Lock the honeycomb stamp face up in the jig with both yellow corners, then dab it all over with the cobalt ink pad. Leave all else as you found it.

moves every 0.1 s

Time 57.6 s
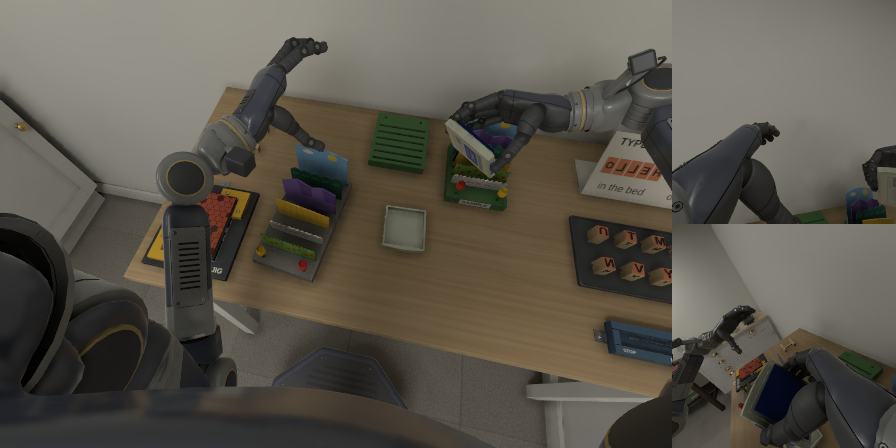C562 R553600340424544451446501584087t515495624i521597625m504598625r487598622l472594607e614581267 L492588351581544540498569427096t515524616i521382617m504382618r488381614l471385594e449631250 E512562

R485490506487509509500 L510492496505509494500
R485490505487509509500 L510493496506509494500
R485490505487510509500e496514496 L510493496506509494500
R485490505488510510500 L510493495505509494500
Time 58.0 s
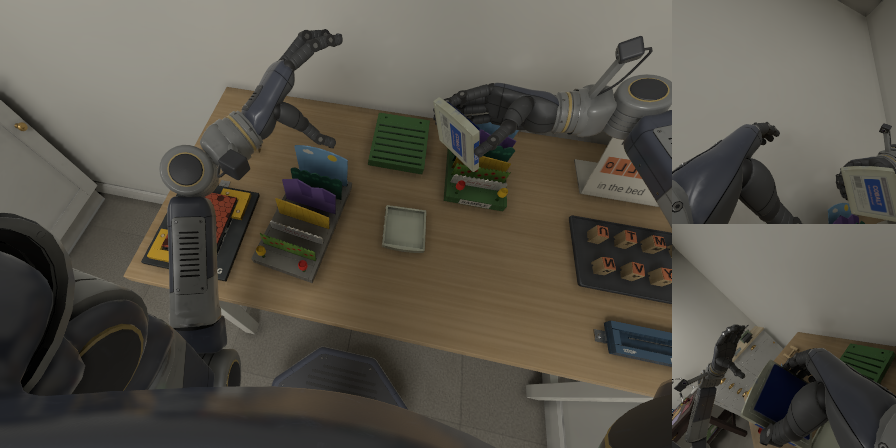C562 R546595343413523456458512590087t515496624i521598625m504598625r488598621l472594607e613586265 L497584350589533531495575434096t515524616i521382617m504382618r488381614l471385594e450631253 E512562

R485490505488509510500 L510494495505510494500
R485490505487509509500 L510494496506510494500
R484491504487509509500 L510495496506509494500
R484490504487509510500e494515493 L510495496505509494500
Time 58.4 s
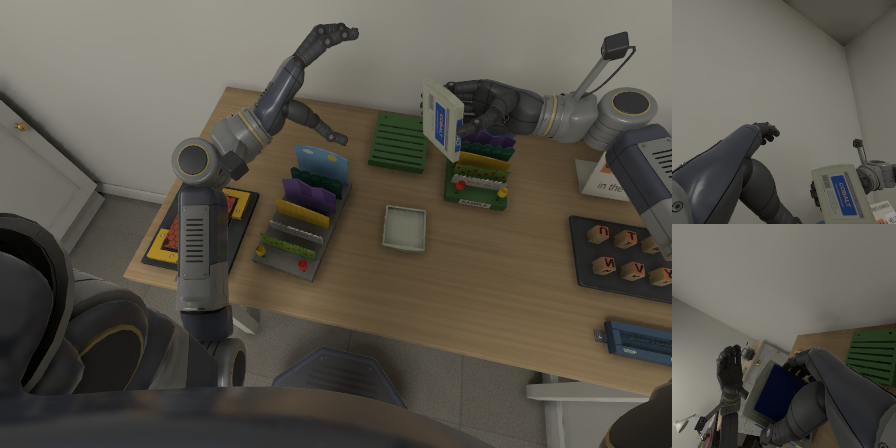C562 R539590346406501467468525591087t515496624i521598625m504598625r488599621l472594607e612590263 L503581348595523520493581442096t515524616i521382617m504382618r488381614l471385594e451631257 E512562

R484489503487509510500e494514493 L510495496505509494500
R484490503487510509500 L514496496505509494500
R484490503488509509500 L518497496505508494500
R485490503489508509500 L519498498503505496500
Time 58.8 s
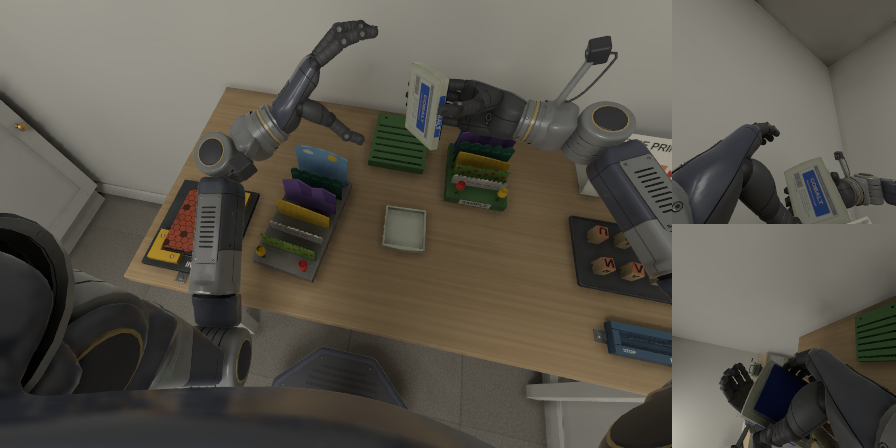C562 R532585349403482482476539589087t515496624i521598625m504598625r488599621l472594607e611595260 L509580346599513508493586449096t515524616i521382617m504382618r488381614l471385594e453630262 E512562

R486492502490508507500 L518500499501503499500
R490494501493506505500t500518501i500489501r500496501 L512501499
R494496500496503503500 L506500499
R497498499498501501500 L502500499
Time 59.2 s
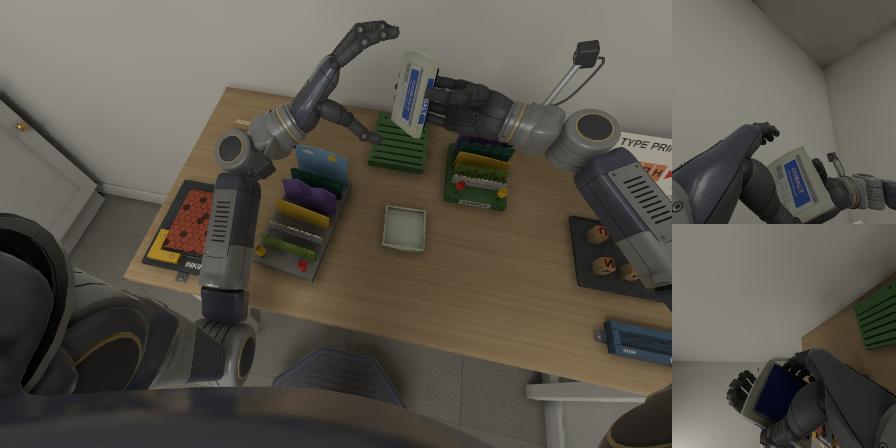C562 R528582351404472493480547586087t515496624i521597625m504598625r487598622l472594607e611595258 L515580346599512506492586450096t515524616i521382617m504382618r488381614l471385594e454630263 E512562

L500500499
R499499499500500500500t499518502r500498500
hold
L500499499
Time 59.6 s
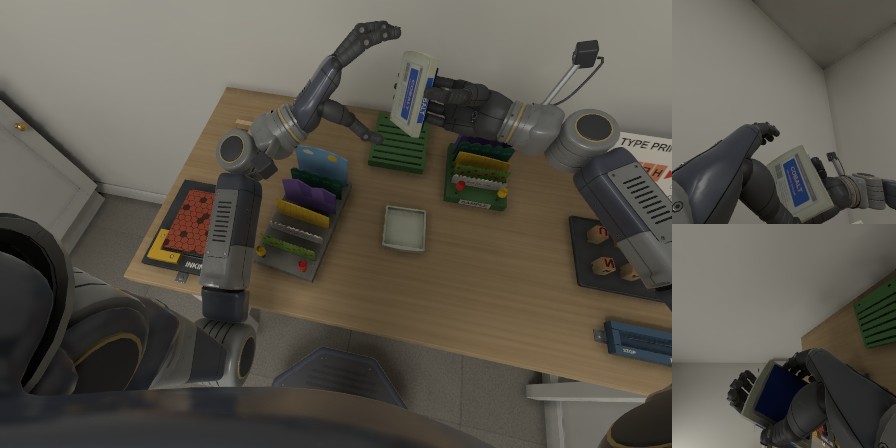C562 R528582351404472493480548586087t515496624i521597625m504598625r487598622l472594607e611595258 L516580346599512506492586450096t515524616i521382617m504382618r488381614l471385594e454630263 E512562

L503500499
L507502500
L511503502
L515504502501501500500
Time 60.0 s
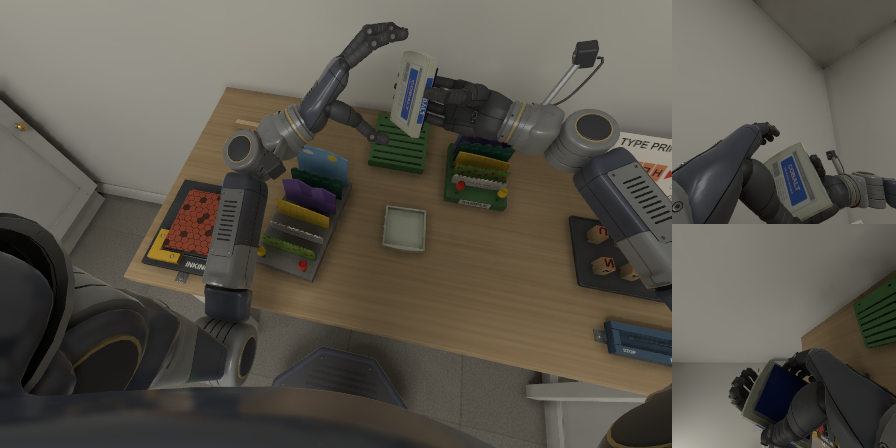C562 R528582351404472493480547586087t514496624i521597625m504598625r487599621l472594607e611595259 L519581347599512506492586450096t515524616i521382617m504382618r488381614l471385594e454630264 E512562

L515504502
Rt501518501r500496501 L513503501500500500500t500498501i500503502m500504503r500504503l500503503
L509502500t500489506i500511507m500512507r500512507l500510508
L505501499t500488507m500512506r500512507l501511508
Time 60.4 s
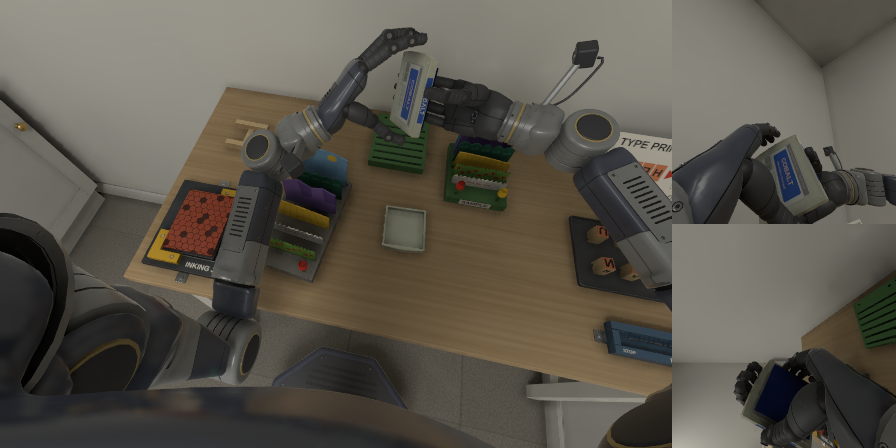C562 R528582351404472493480547586087t515496624i521597625m504598625r487598622l472594607e611595258 L525583348599512505492586450096t515521618i521386619m504387622r488386618l471388597e455630265 E512562

Rr500498500 L502500499i500512506m500512504r500512504l501510506
Lt500498501i500512503m500511501r500511501l501509505
R499500499 Lt500493502i500501500m500499500r500503500l500502501
Lt501484504i500501500m500498499
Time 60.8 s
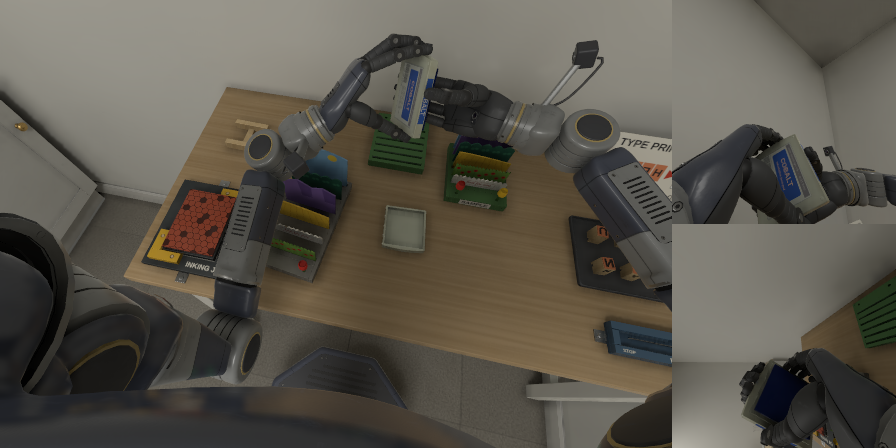C562 R528582350404472493480548586087t515496624i520597625m504598625r487599622l472594607e611595258 L526582348599512505492587450096t515518621i521396624m504397625r488398621l473400604e456630266 E512562

Rr501497501 Lt501476506i500503501m500499500r500498500
Lt500480505i500507503m500504501r500504501
Lt500483504i500509503
Lm500506501
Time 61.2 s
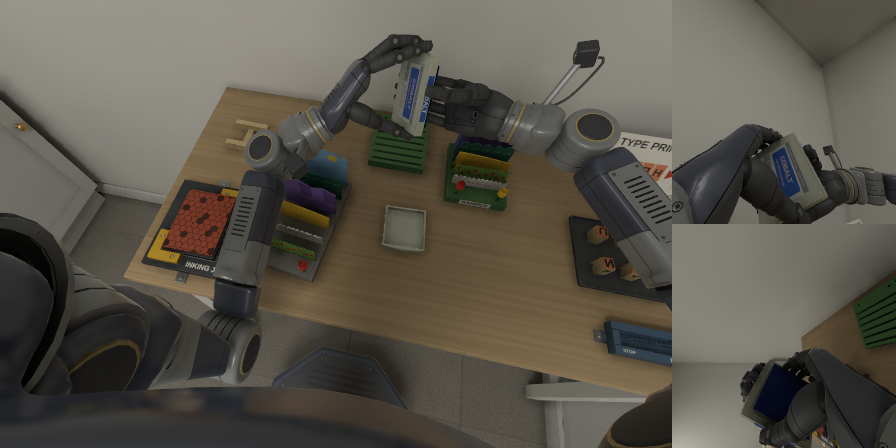C562 R528582351404472493480547586087t516496624i521597625m504598625r488598622l472594607e611595258 L526583348599512505492586450096t515513623i521392623m504393625r487395621l472398603e455630265 E512562

Lm500505501
Rt498518502r500499500 Lt499482504
Rt498513501i500492501m500497500l500499501
R498499499t499504501i500497501m500499500l500500501
R497499499t500499500i500501500m500501500r500501500l500501500 L499499499
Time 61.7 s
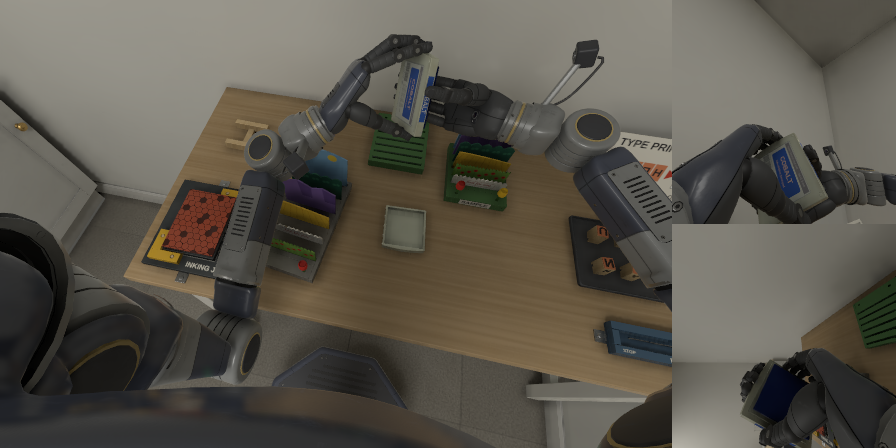C562 R528582351404472493480548586089t516494624i521598625m504598625r488598622l472594608e611595259 L525583348599512505492586450096t515513623i521393623m504394625r487395621l472398603e455630265 E512562

Rt500498500i500502500m500502500r500502500l500502499 L498499499
R497499498t500498500i500503500m500504500r500504500l500504498 L498499499
R497499498t500497500i500504500m500505500r500505500l500505498 L498499499
Rt500491497i500510496m500511497r500512496l499514492 L497499498
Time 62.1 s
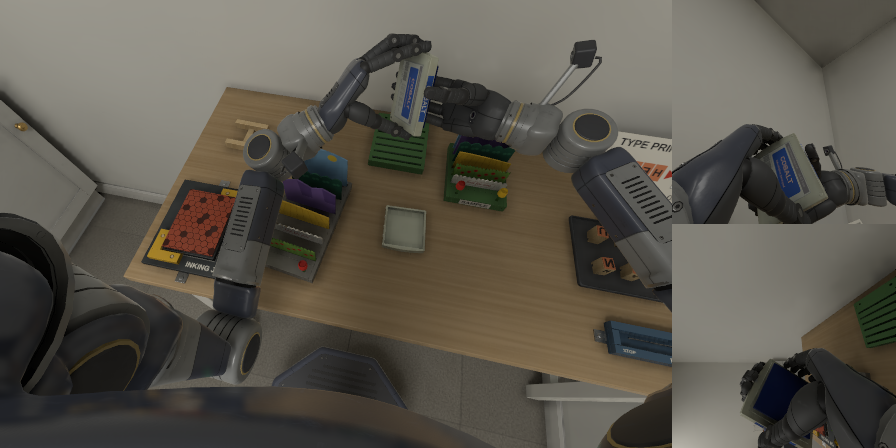C562 R527582351404472493480547586096t516490624i521604625m504604625r488604622l473597606e611595259 L525583348599512505492586450096t515513623i521393623m504394625r487395621l472398603e455630265 E512562

R498499499t499491496i500509496r500510497l499516490
R498499499i500506497r500506498l499512493 L497499499
L493498498
Ri500504498l500502498 L487497497
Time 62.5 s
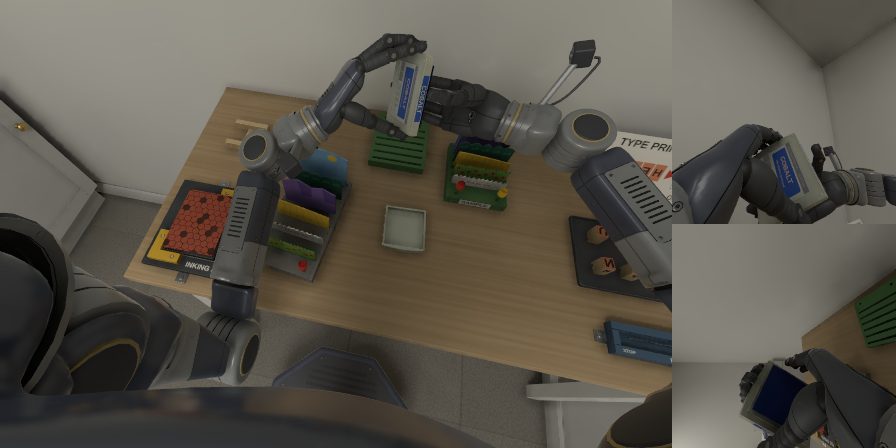C562 R527582351404472493480547586096t515483620i521607624m504611622r487612619l472610598e611595259 L523582347599512505492586450096t515513623i521393623m504394625r487395621l472398603e455630265 E512562

Ri500504498l500499500 L476495496500499501500t499483503i499508502m501504500r501505501
L466495496499499503500
L460501498496497507500
L459507501493494511500
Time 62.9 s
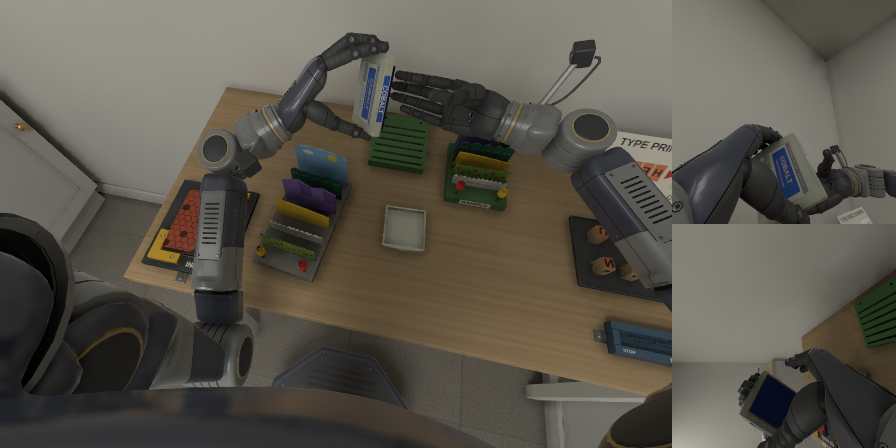C562 R527582351404472493480547586096t515482620i521607624m504612622r487612619l472609598e611595259 L508582347598520508487583446096t515512623i521393623m504393624r488395621l472398603e453630262 E512562

Rl500500501 L461511502492493514500
L464514502492493515500
L465516502492493515500
L466517501492493515500
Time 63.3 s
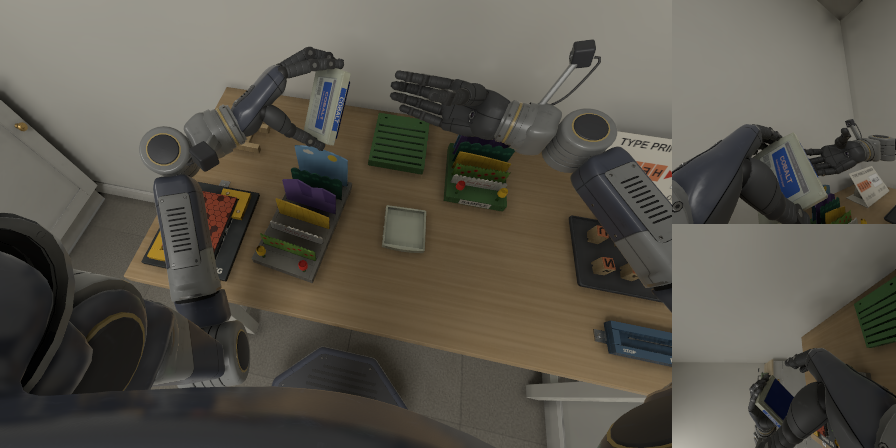C562 R527582351404472493480547586096t515482620i521607624m504612622r487612619l472609599e611595259 L491590348589543515477571434096t515512623i521393623m504393624r488395621l472398603e452630262 E512562

L466518501492493515500t498485503i500509503m500505501r501506502
L466520500492493515500
L466521499492493515500
L467522498492493515500
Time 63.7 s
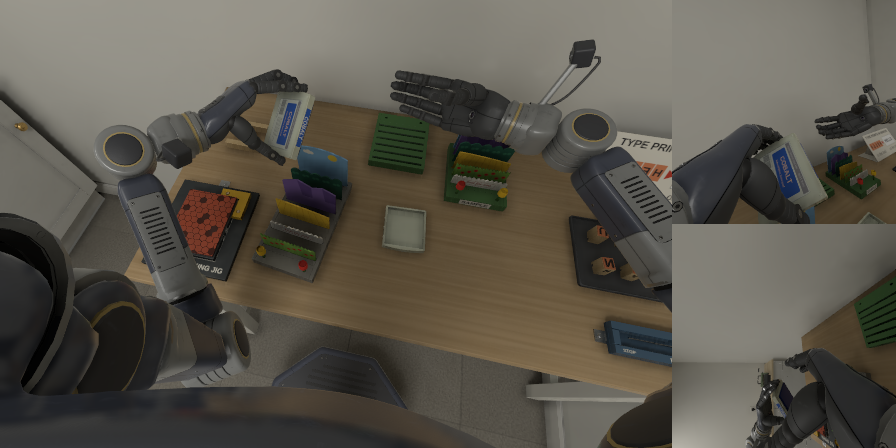C562 R527582351404472493480547586096t515482620i521607624m504612622r487612619l472609599e611595259 L476600348575564517470556422096t514513622i521393623m504394625r488395622l472398603e452630264 E512562

L467524498493493515500
L467525497493493515500
L468526497492492515500
L468528497492492515500
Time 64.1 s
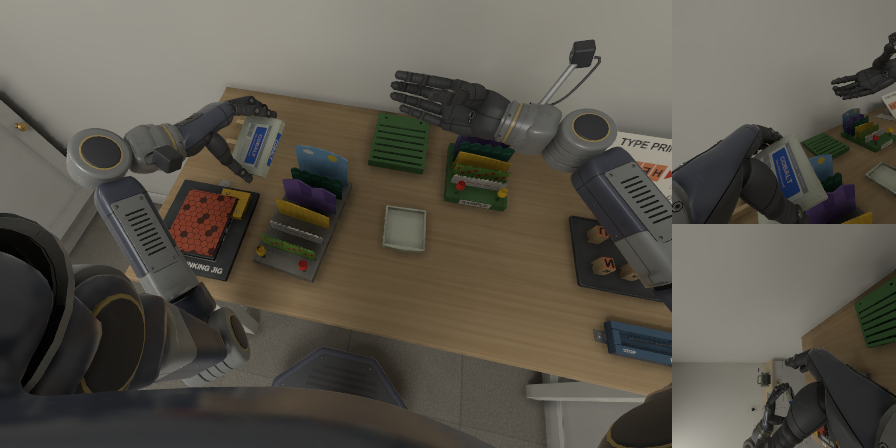C562 R527582351404472493480547586096t515482620i521607624m504612622r487612619l472609599e611595259 L461613347556581516469539413096t514513622i521393623m504394625r488395622l472398603e451630265 E512562

L469530495492493515500
L469531495492493515500
L469532495492493516500
L470534494492493516500
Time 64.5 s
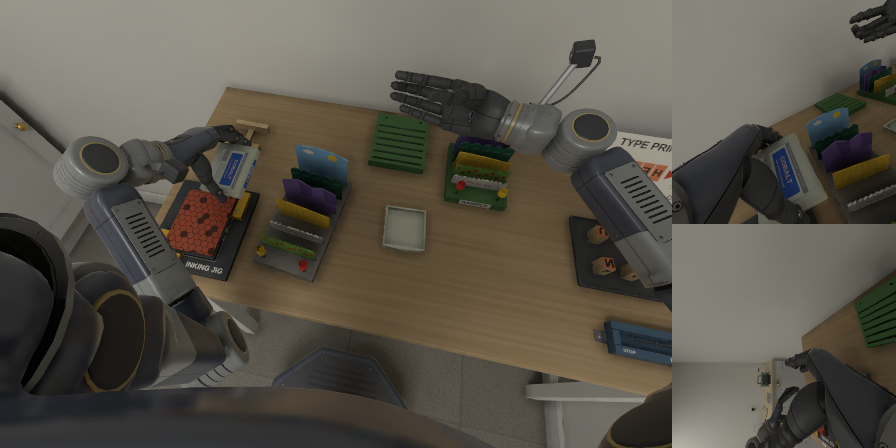C562 R527582351404472493480547586096t515482620i521607624m504612622r487612619l472609599e611595259 L448626346537592511472522407096t514513622i521393623m504394625r488395622l472398603e450630264 E512562

L471535493492493515500
L472536493492493514500
L478534495494494512500
L485529496496496508500
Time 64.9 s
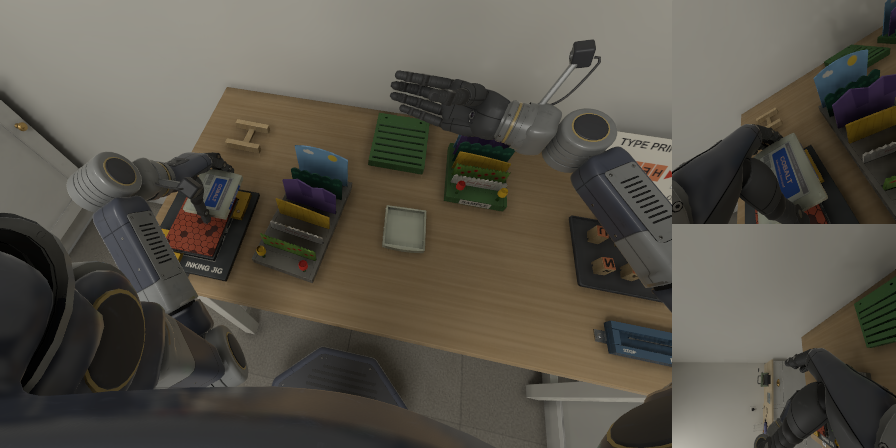C562 R527582351404472493480547586096t515482620i521607624m504612622r487612619l472609599e611595259 L435644343515599501479505402096t514513622i521393623m504394625r488395622l472398603e451631258 E512562

L492520498498498504500
L498511499t500485504r500505501
L500504499
hold
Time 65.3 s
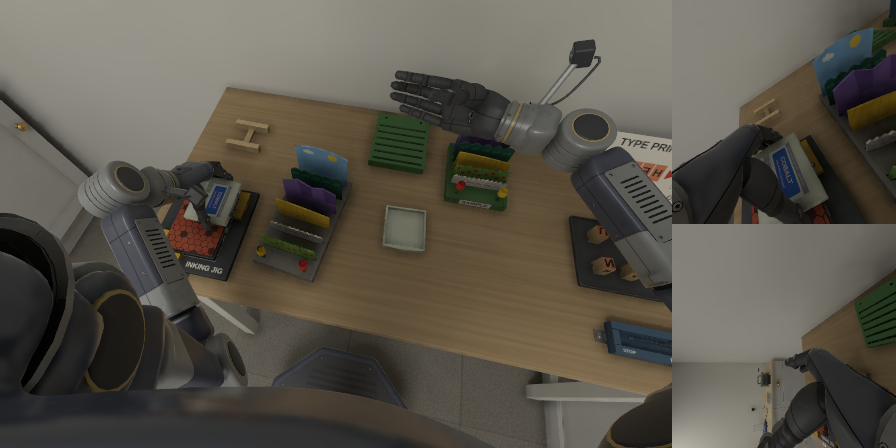C562 R527582351404472493480547586096t515482620i521607624m504612622r487612619l472609599e611595259 L433649342513599500480503402096t515514622i521393623m504394625r488395622l472398603e451631256 E512562

Li500507502
hold
hold
hold
L500503500499501500500
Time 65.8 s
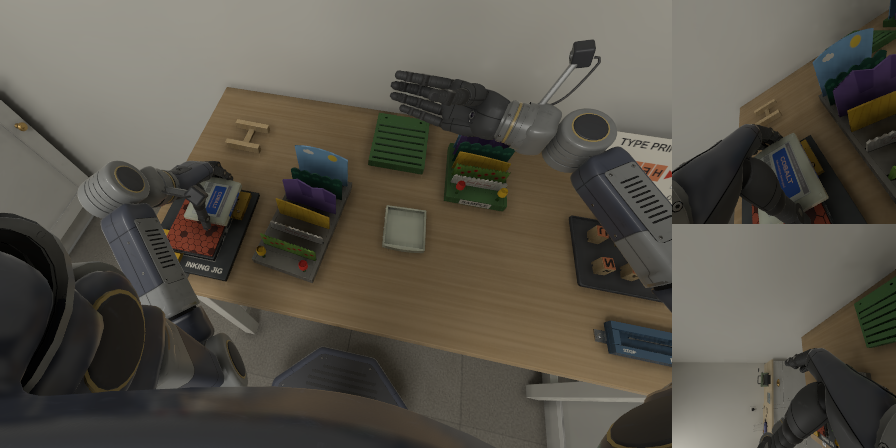C562 R527582351404472493480547586096t515482620i521607624m504612622r487612619l472609599e611595259 L433649342513599500480503402096t515514622i521393623m504394625r488395622l472398603e451631256 E512562

L500506500
L500507499499501500500
L500508499
L500508499
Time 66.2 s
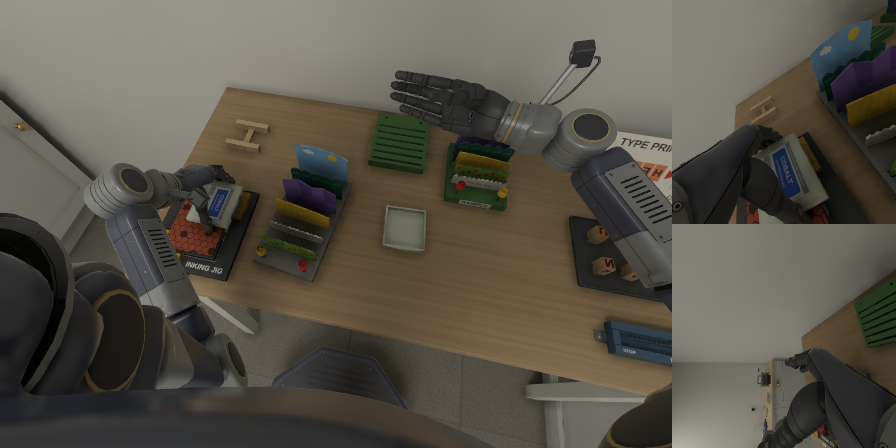C562 R527582351404472493480547586096t515482620i521607624m504612622r487612619l472609599e611595259 L433652342513599499479501402096t515514622i521393623m504394625r488395622l472398603e451631256 E512562

L500508499
L499505499
hold
hold
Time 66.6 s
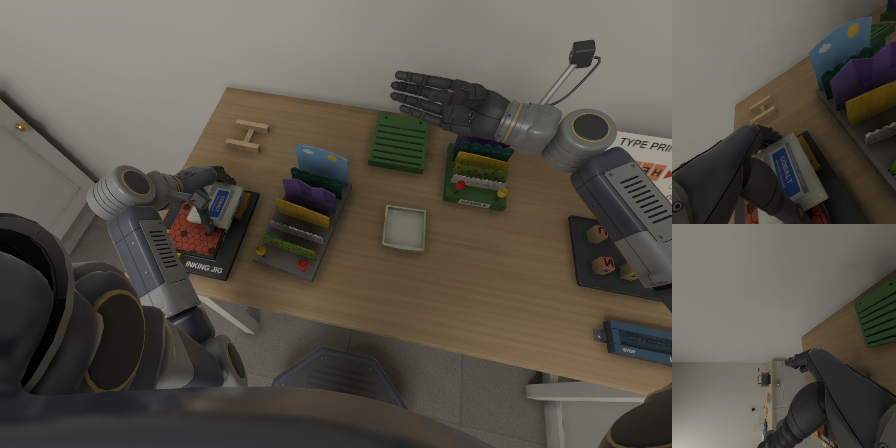C562 R527582351404472493480547586096t515482620i521607624m504612622r487612619l472609599e611595259 L433653343513599499479502402096t515514622i521393623m504394625r488395622l472398603e451631256 E512562

hold
L500496499
L497489499
L487486502t498484503i499507502
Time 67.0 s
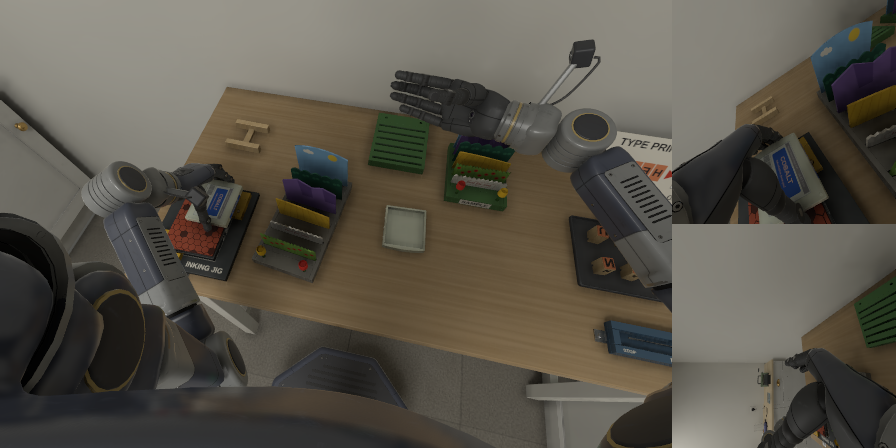C562 R527582351404472493480547586096t515482620i521607624m504612622r487612619l472609599e611595259 L432650343513599498479501402096t515514622i521393623m504394625r488395622l472398603e451631256 E512562

L475489504
L470497505
L472504505e499497523
L483507503
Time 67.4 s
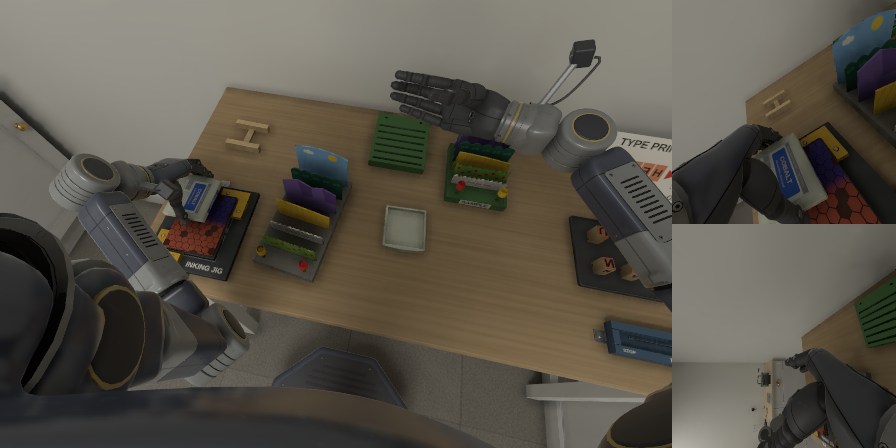C562 R527582351404472493480547586096t515482620i521607623m504612622r487612619l472609599e611595259 L421650345513599499479501402096t515513622i520393623m504394625r487395622l472398603e450630266 E512562

L495508501500500501500
L499509499
L501508498
L501504499
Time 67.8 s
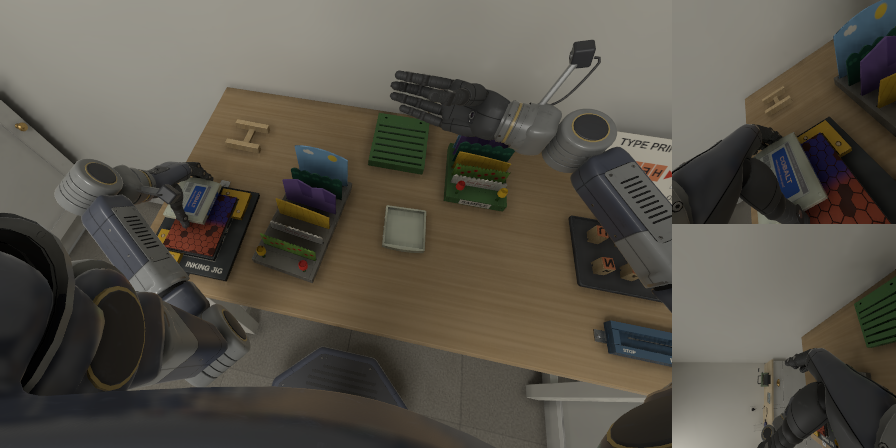C562 R527582351404472493480547586096t515482620i521607623m504612622r487612619l472609599e611595259 L420653345513599499479502402096t514513622i520393623m504394625r487395621l472398603e450630266 E512562

L500504499
Lr501506502
hold
L500502499
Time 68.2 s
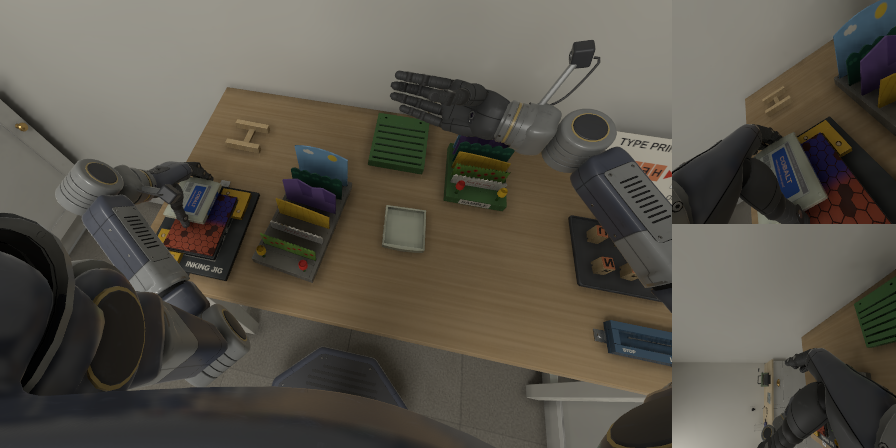C562 R527582351404472493480547586096t515482620i521608623m504612622r487612619l472609599e611595259 L420653346512599499479502402096t515513622i520393623m504394625r488395622l472398603e450630267 E512562

L500495498
L500488496
L496486482i500508503r500505501
L493490465
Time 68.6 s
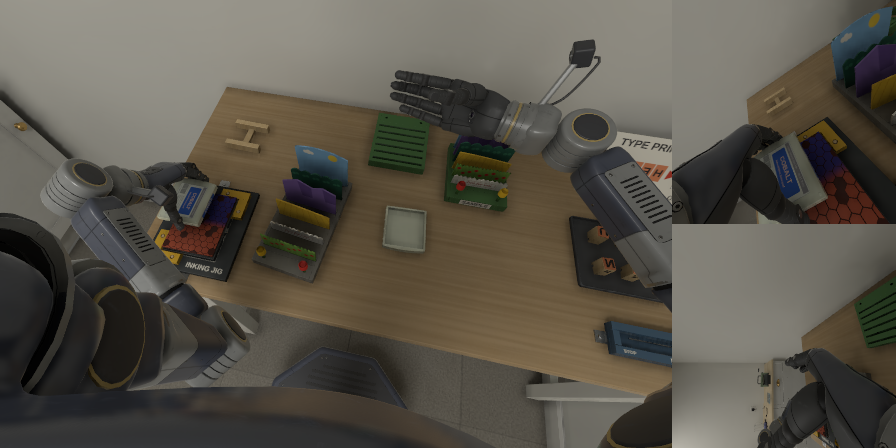C562 R527582351404472493480548586096t515482620i521608623m504612622r487612619l472609599e611595258 L419649340512599499479501402096t515513622i521392623m504394625r487395622l472398603e450630265 E512562

L491498456
L491504459
L495507476
L499509492
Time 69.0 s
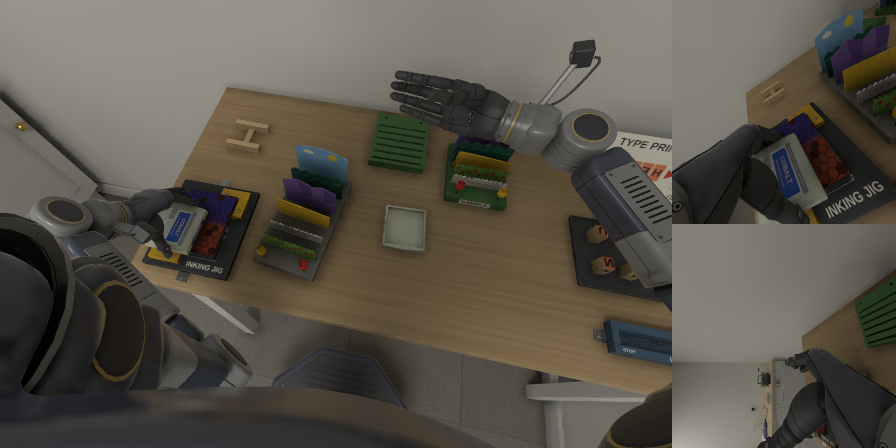C562 R527582351404472493480547586096t515482620i521608623m504612622r487612619l472609599e611595259 L416651327513599499479502402096t515513622i521392623m504394625r487395622l472398603e452631256 E512562

L500510500
L500509500
L500505499
hold
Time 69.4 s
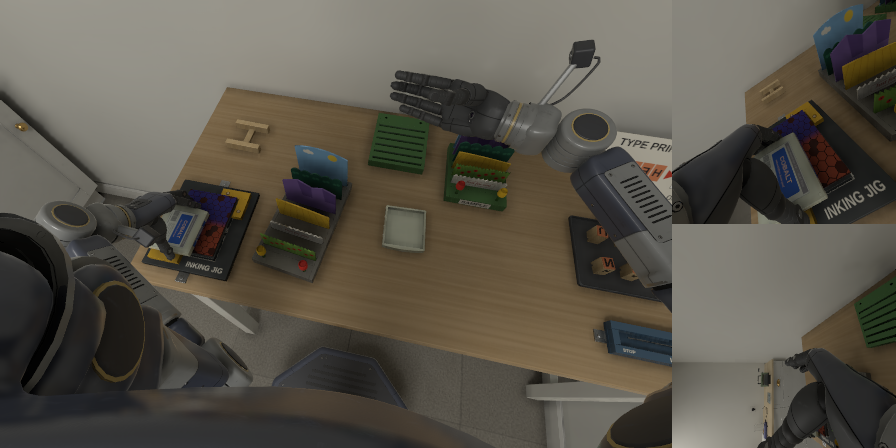C562 R527582351404472493480547586096t515482620i521608623m504612622r487612619l472609599e611595259 L416653327513599499479502402096t514513622i521392623m504394625r487395622l472398603e452631254 E512562

hold
Lt499487503
L500503498
L500496498
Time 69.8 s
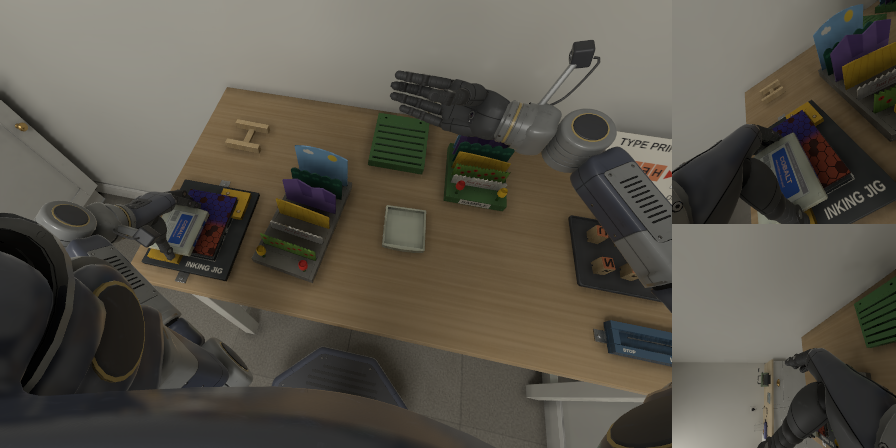C562 R527582351404472493480547586096t515482620i521608623m504612622r487612619l472609599e611595259 L416653327513599499479502402096t514513622i521392623m504394625r487395622l472398603e452631254 E512562

L501489498
L512486497
Ri500503498 L524490494
L530497492
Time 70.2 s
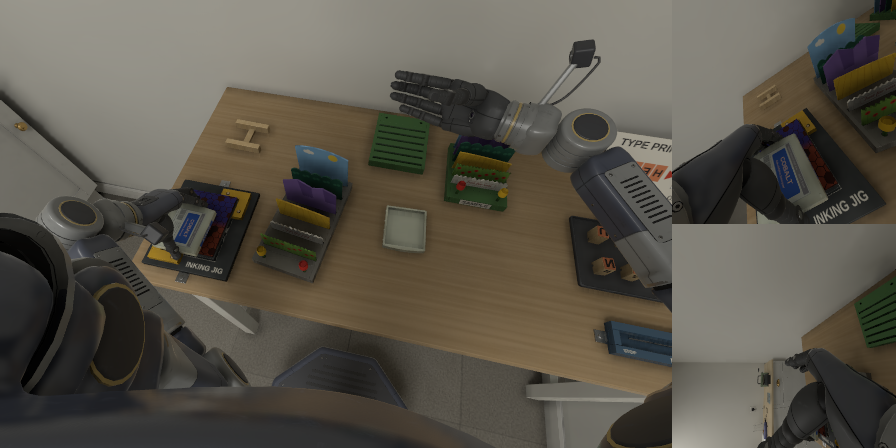C562 R527582351404472493480548586096t515482620i521608623m504612622r487612619l472609599e611595259 L422649325512599498479501402096t514514622i521393624m504394625r487395622l472398603e453630250 E512562

L528503492
L517507495
L505509499
L499510500
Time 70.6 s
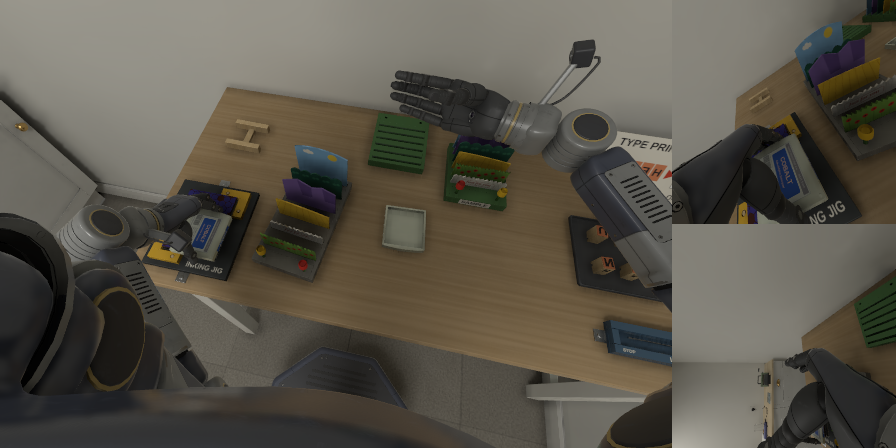C562 R527582351404472493480547586096t515482620i521607624m504612622r487612619l472609599e611595259 L429652324512599498479501402096t514514622i521393624m504394625r487395622l472398603e453629241 E512562

L499509499
L499505499
hold
hold
